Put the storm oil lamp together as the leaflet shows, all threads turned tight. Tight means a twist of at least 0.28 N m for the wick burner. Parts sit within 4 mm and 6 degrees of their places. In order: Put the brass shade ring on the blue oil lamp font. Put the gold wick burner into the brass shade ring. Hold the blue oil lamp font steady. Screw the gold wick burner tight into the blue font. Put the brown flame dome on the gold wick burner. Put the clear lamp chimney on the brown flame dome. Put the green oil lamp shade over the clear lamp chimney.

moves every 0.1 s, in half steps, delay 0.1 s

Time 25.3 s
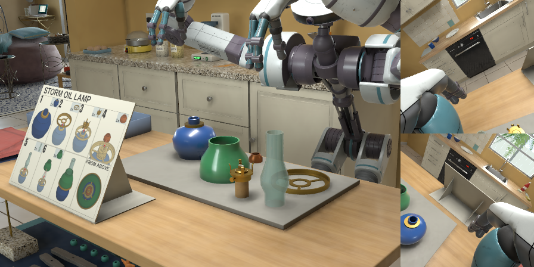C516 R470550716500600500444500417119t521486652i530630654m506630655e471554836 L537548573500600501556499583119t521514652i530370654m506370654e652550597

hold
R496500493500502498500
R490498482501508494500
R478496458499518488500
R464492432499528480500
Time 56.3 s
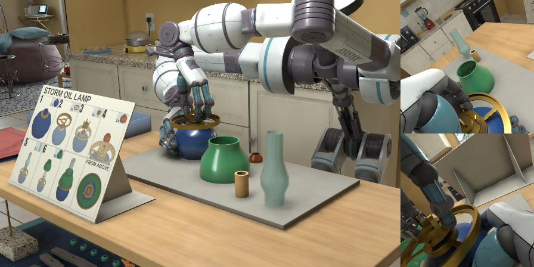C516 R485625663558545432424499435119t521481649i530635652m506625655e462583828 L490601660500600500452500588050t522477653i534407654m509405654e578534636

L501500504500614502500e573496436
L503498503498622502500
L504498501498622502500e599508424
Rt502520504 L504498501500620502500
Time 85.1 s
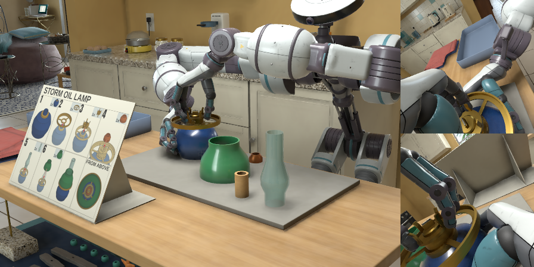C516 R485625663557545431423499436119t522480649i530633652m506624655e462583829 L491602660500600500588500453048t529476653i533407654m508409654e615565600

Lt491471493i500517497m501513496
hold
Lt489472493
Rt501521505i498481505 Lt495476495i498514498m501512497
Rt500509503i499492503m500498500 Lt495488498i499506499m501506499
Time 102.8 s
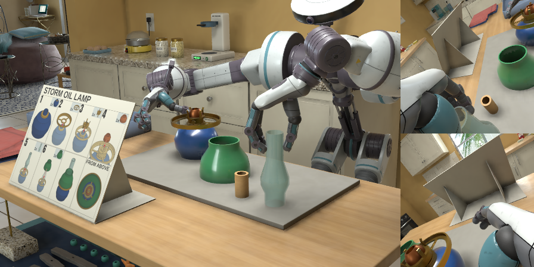C516 R468612682558545432424500435119t521467640i530649641m506649642e479614846 L539597562500600499599500483036t522471653i534415654m509414655e665573593

hold
Lt501485497i499508499m500509498
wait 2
Li499507498
L500498500
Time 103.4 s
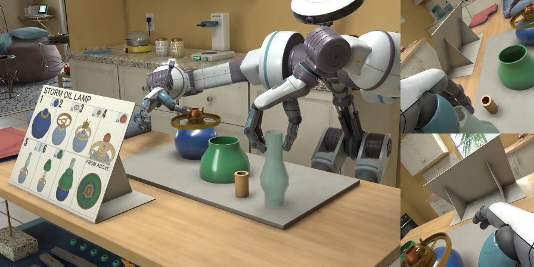C516 R468612682558545432424500435119t521467640i530649641m506649642e479614846 L539597562500600499599500483033t522469653i534416655m509415654e665573593

L498486502
L496468509
L487438524
L480414539e478458503
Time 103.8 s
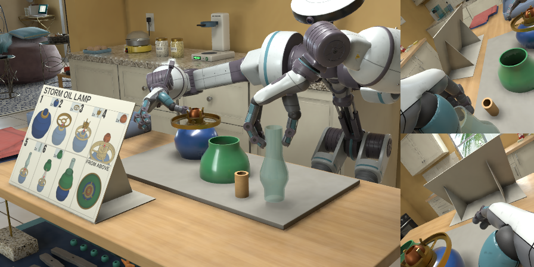C516 R468612682558545432424500435119t521467640i530649641m506649642e479614846 L539593563500600499599500483033t522469653i534416654m509415654e664572593

L470402558e475446506
L463404572e469448507
L456412586e465452508
L450426596e461454509
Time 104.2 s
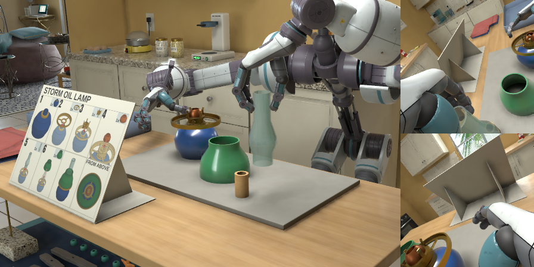C516 R468612682558545432424500435119t521467640i530649641m506649642e479614846 L533573576500600499599499483033t522469653i534416654m509415654e659562594

L446436605e461454511
L445442609e456454512
L443452616502502502500e452458513
L441456618e450458516
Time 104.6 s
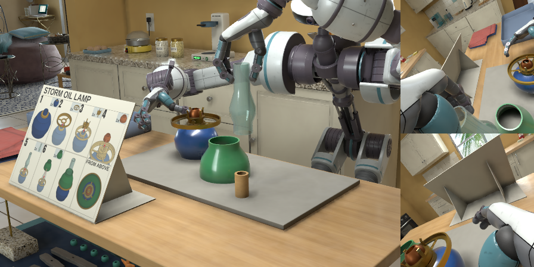C516 R468612682558545432424500435119t521467640i530649641m506649642e479614846 L522560598501600499599499483033t522469653i534416654m509415654e650553596

L440462621
L441470620
L440478621e439464522
L440484621e440460526
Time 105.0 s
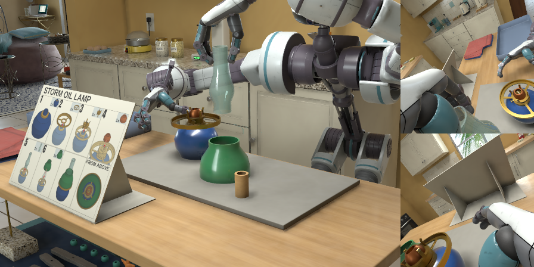C516 R468612682558545432424500435119t521467640i530649641m506649642e479614846 L508553626501600499599499483033t522469653i534416654m509415654e635542601

L440492621e436466527
L441498618e436474527
L447512609e440480526
L454522593e450488522
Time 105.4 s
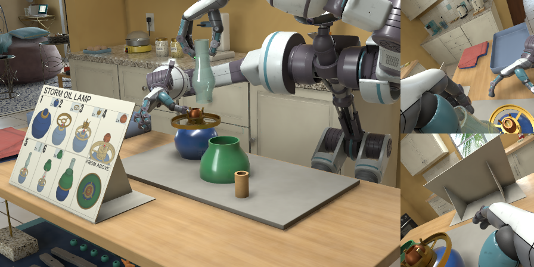C516 R468612682558545432424500435119t521467640i530649641m506649642e479614846 L496553651501600499599499483033t522469653i534416654m509415654e621536608

L469524562e466494514
L484520537
L495510513
L498504502
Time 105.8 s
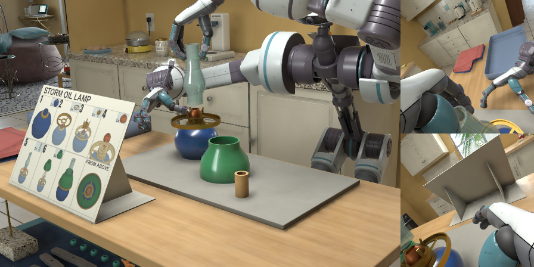C516 R468612682558545432424500435119t521467640i530649641m506649642e479614846 L492557660501600499599499483033t522469653i534416654m509415654e616535610

hold
hold
L500504500
L500510502
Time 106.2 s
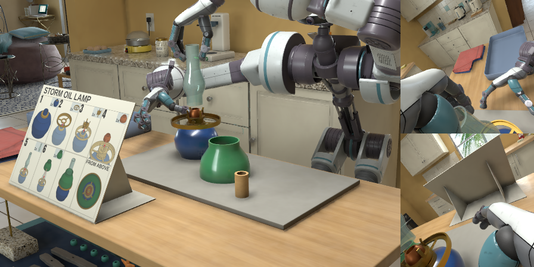C516 R468612682558545432424500435119t521467640i530649641m506649642e479614846 L491557660501600499599499483033t522469653i534416654m509415654e616535610

L500520502
L500526502
L500526500
L500524500
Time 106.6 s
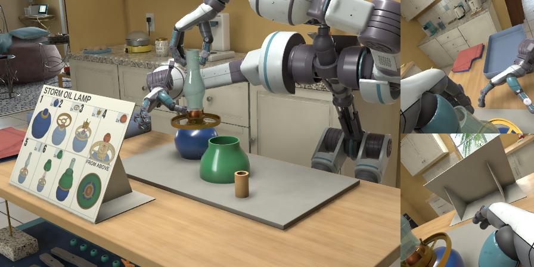C516 R468612682558545432424500435119t521467640i530649641m506649642e479614846 L491562661501600500599499483033t522469653i534416654m509415654e616538608

L500522500
L500520500
L500514500
L500510500
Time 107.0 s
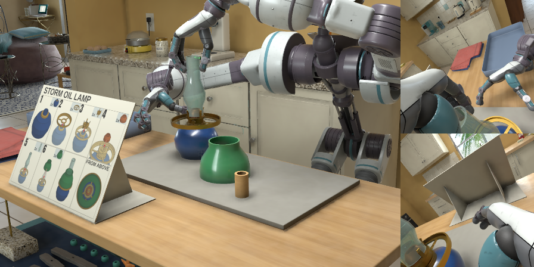C516 R468612682558545432424500435119t521467640i530649641m506649642e479614846 L491566660501600500599499483033t522469653i534416654m509415654e616540608

hold
hold
L498502500500502500500t501492499i500503500m500504499
Lt501500500i500501500m500501500
L500502498500502500500t500501500i500499500m500499500
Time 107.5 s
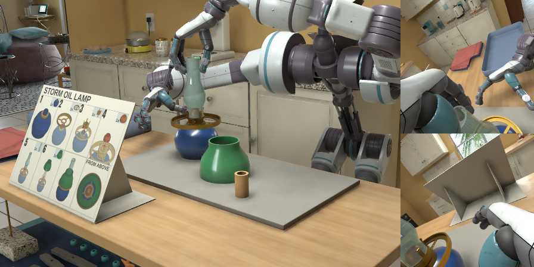C516 R468612682558545432424500435119t521467640i530649641m506649642e479614846 L491567661500600500598500482034t522470653i534416655m509415655e616540607

L500500498500504500500t500499500i500500499m500501500
L500492500t499499500m500499500e503490503
L500480500t499499500i499500500e499486506
L500458502t499503499i500496500m500495499e498482509
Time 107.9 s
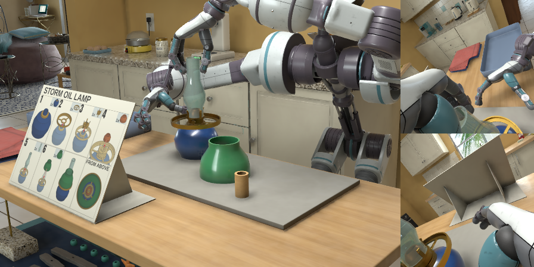C516 R468612682558545432424500435119t521467640i530649641m506649642e479614846 L491566660500600500598499480037t522471653i534415654m509414655e616539608

L502444500t500507499i500491500m500491499e499472513
L503434493498498500500t500512499i500488500m500489499e501468514
L507438486494498501500t500512500i500488500m500489500e505468513
L515466468486498503500t500511501i500489501m500490501
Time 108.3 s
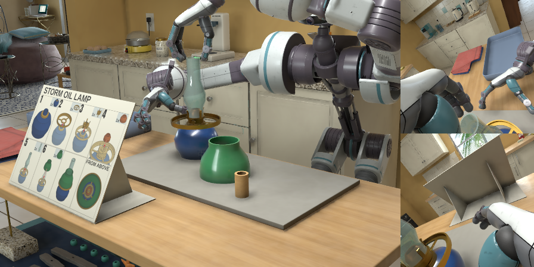C516 R468612682558545432424500435119t521467640i530649641m506649642e479614846 L492556660500600499598500481051t521478653i534407654m509406654e616535610

L525496449480498503500t500510501i500489501m500490501
L534534433474498504500t500510500i500489500m500490500
L538560424468498505500t500511500i500489500m500489500e560514476
L537580422466498506500t500511500i500489500m500489500e564518475
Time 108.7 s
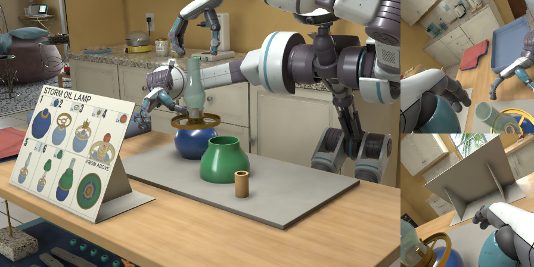C516 R468612682558545432424500435119t521467640i530649641m506649642e479614846 L496554650498599486598500482078t521491653i534393655m509393655e622533609

L538586424466498504500t500512500i500489500m500489500e563518477
L537592428464496504500t500511500i500491500m500489500e557522479
L535594430464496504500t500508500i500493500m500492500e553526480
L532598435466498506500i500495500m500495500e543536480
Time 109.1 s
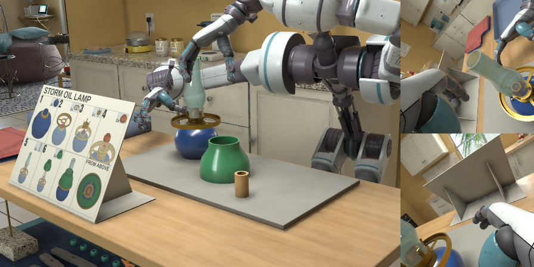C516 R468612682558545432424500435119t521467640i530649641m506649642e479614846 L504574631494591459599499485110t521508653i534377655m509377655e638539602

L529596440466498506500e537538481
L526594451468498505500e527538484
L518582463474498504500e517536486
L511560477482498502500e504528491
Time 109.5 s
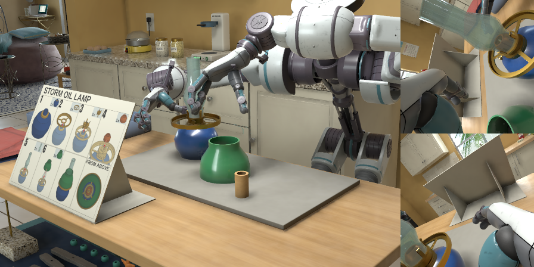C516 R468612682558545432424500435119t521467640i530649641m506649642e479614846 L510593618491579439599500486115t521509653i534374655m509374655e644547598

L506540488488498501500e501518494
L503518495e500506498
L502506500
hold
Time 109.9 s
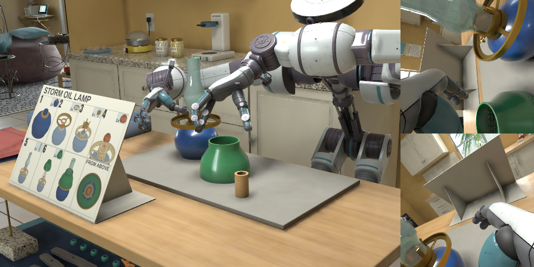C516 R468612682558545432424500435119t521467640i530649641m506649642e479614846 L511600615491574434599500487115t521509653i534374655m509374655e644549598

hold
L500508500t500498500m500501500
L500516502t500495500i500503500m500504500
L503530503t500495500
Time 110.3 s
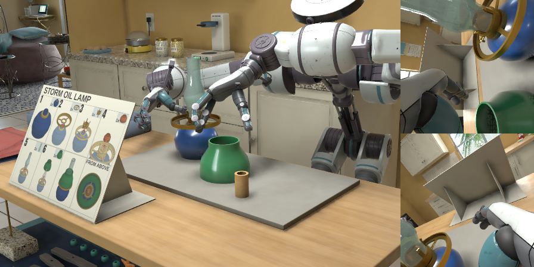C516 R468612682558545432424500435119t521467640i530649641m506649642e479614846 L511601615491575434599500487114t521508653i534374655m509375655e644550597

L503538503498500500500i500503500m500504500
L502542502t500499500i500503499m500503500e497520495
L500538502t500498501i500499500m500501500e495514497
L500526500t500492501i500502500m500503500
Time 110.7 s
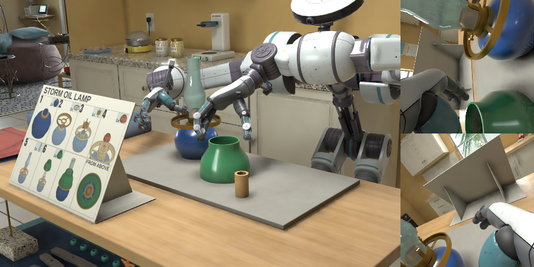C516 R468612682558545432424500435119t521467640i530649641m506649642e479614846 L512609615491574433599500487104t521504653i534379655m509380655e643554596

L500516500t500500499m500501500
L500506500t500498500m500501500
Lt500505500m500499500
Lt500503500
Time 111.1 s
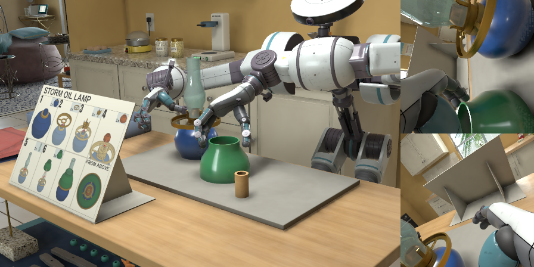C516 R468612682558545432424500435119t521467640i530649641m506649642e479615846 L512612616491574433599500487100t521501653i534380655m509381655e643555596

Lt500499500m500501500
Lt500494500i500503500m500505500
Lt500490500i500507500m500509500
Lt500490500i500510500m500511500
Lt500491500i500510500m500511500
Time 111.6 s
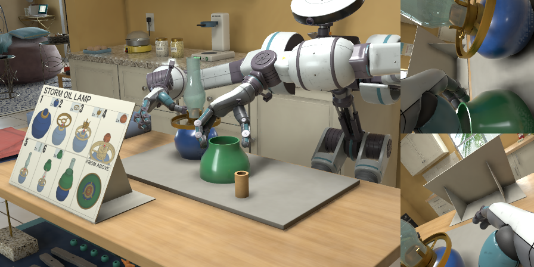C516 R468612682558545432424500435119t521467640i530649641m506649642e479615846 L512612616491574433599500487089t521496654i534385655m509387655e643555596

Lt500492500i500510500m500505500
Lt500499500i500499500m500501500
Lt500491500i500502500m500505499
Lt501482499i499506500m500509498
Lt501479499i499508500m500510498
Lt501478499i499510500m500512499
Li500511500m500513499
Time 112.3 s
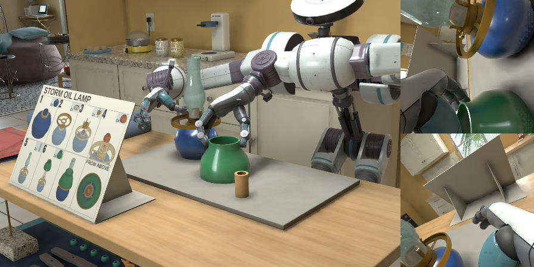C516 R468612682558545432424500435119t521467640i530649641m506649642e479615846 L512612616491574433599500487080t522492654i533391655m509392655e643555596

hold
Li500510500
hold
L500498500
L500490500
L500478500
L500452502
L499426504e509456510
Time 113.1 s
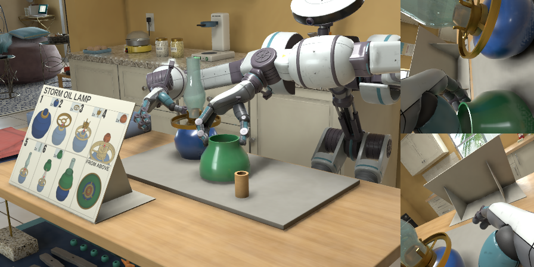C516 R468612682558545432424500435119t521467640i530649641m506649642e479615846 L512609615492574433599500487079t522492654i534392655m510392655e643554596

L497398507e506440517
R500500502 L498382509e505434521
L495370513e503432524
L493368516e494454518
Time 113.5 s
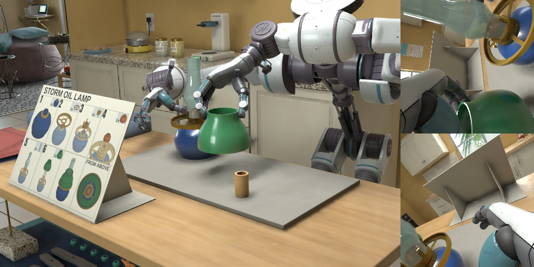C516 R468612682558545432424500435119t521467640i530649641m506649642e479614846 L511588617491574433599500487079t522492654i534392655m510392655e645544599

L491368523e480472513
L489376525e467486510
L485378532500500500500e458478516
L483382541e452466523
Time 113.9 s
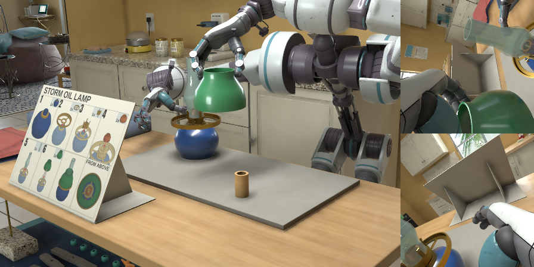C516 R468612682558545432424500435119t521467640i530649641m506649642e479614846 L509558622491574434599500487079t522492654i534392655m510392655e639535603

L479384550t499478498e440470524
L475388559e431470528
L469404571e415480532
L465420580
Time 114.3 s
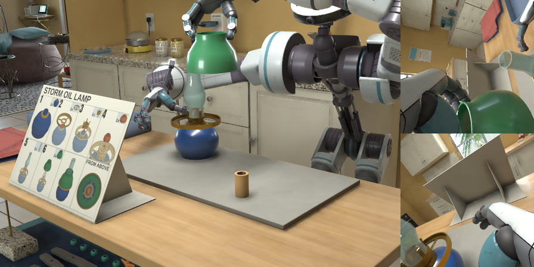C516 R469612682558545432424500435119t521467640i530649641m506649642e479614846 L504535635491574434599500487079t521491653i534392655m510392655e625529609

L459450589
L458476596
L463520591
L468556575500500500500e454500521
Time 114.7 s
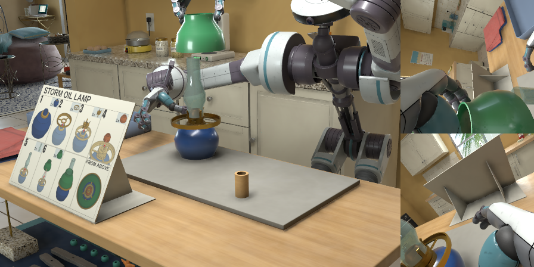C516 R468612682558545432424500435119t521467640i530649641m506649642e479614846 L497529652491574433599500487079t521491653i534392655m510392655e614524617

L475586551e466518506
L483602535e474532494
L492610520e485544481
L496608511e491546478
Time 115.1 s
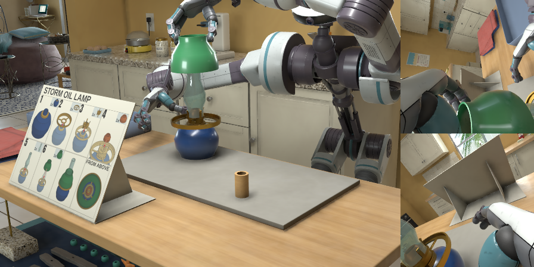C516 R468612682558545432424500435119t521467640i530649641m506649642e479614846 L492548662492574433599500487079t521491653i534392655m510392655e605527619

L499604504e493548477
L500598502e493548479
L500586502e494542483
L500574502e493536487
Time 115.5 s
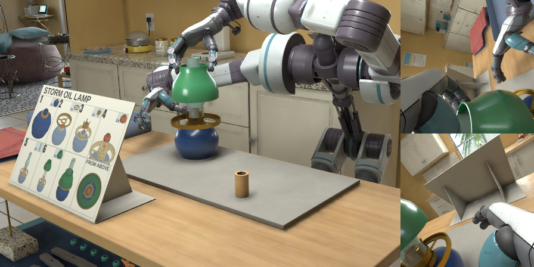C516 R468612682558545432424500435119t521467640i530649641m506649642e479615846 L492571662491574433599500487079t521491653i534392655m510392655e603539614

L500550502e496524491
L500530502e497516495
L500512500e501508496
L500504500t501478499m499513498e502502498
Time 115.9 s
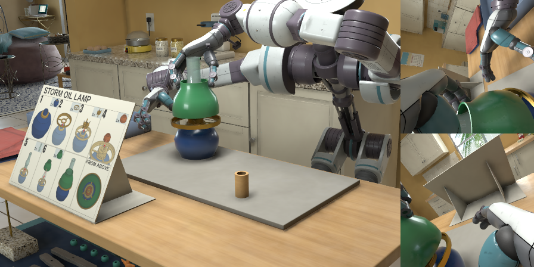C516 R468612682558545432424500435119t521467640i530649641m506649642e479614846 L492579662491574433599500487079t521491653i534392655m510392655e602542613

hold
hold
L502506502500500502500
L502514502501500504500
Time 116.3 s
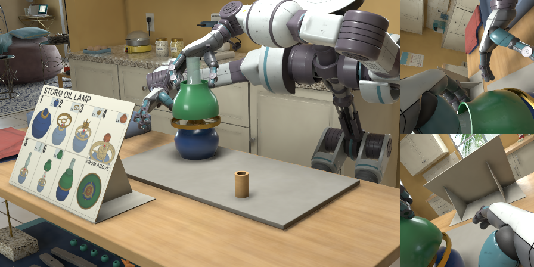C516 R468612682558545432424500435119t521467640i530649641m506649642e479614846 L492579662491574433599500487079t522491653i534392655m510392655e602543613

L502522500
L502524500500500502500
L502520500500500502500
L500514500
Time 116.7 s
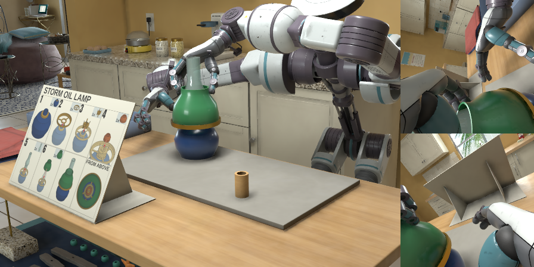C516 R468612682558545432424500435119t521467640i530649641m506649642e479614846 L492585662490574434599502487079t522491653i534392655m510392655e602547611

L500506500
hold
hold
L500500500500502500500t501489500i500504500m499507499
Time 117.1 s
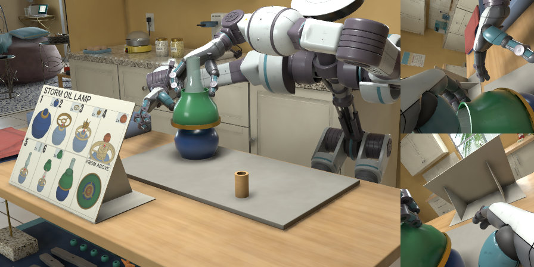C516 R468612682558545432424500435119t521467640i530649641m506649642e479614846 L492586662490574434599502487079t521491653i534392655m510392655e602547611

Lt501500500i500500501m500501500
L502498500500502500500t500501500i500499500m500499500
L502498500500502500500i500499500
L502500500500504502500t499500500m500499500
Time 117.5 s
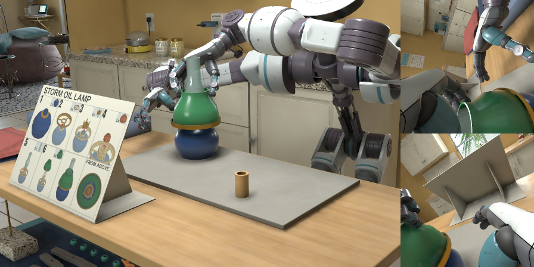C516 R468612682558545432424500435119t521467640i530649641m506649642e479614846 L492585662489575434599502485083t522494653i534391655m510390655e603547611

L500498500t500501500i500499500m500499500
L501492506500502500500t500505500i500495500m500495500
L502484516t500509500i500491500m500491500
L503468532t500511500i500489500m500490500e489470517
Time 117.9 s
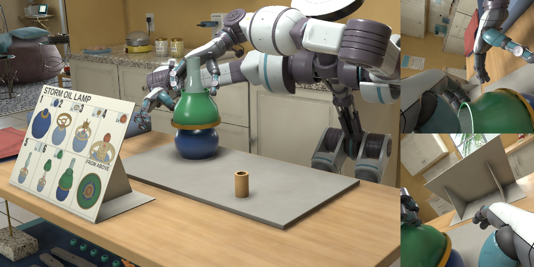C516 R468612682558545432424500435119t521467640i530649641m506649642e479614846 L493584664488575435599502484092t521498653i534386655m510385655e603547611

L506452544t500507500i500493500e485460524
L507444550i500498500e482456529
L508442552
L507444550
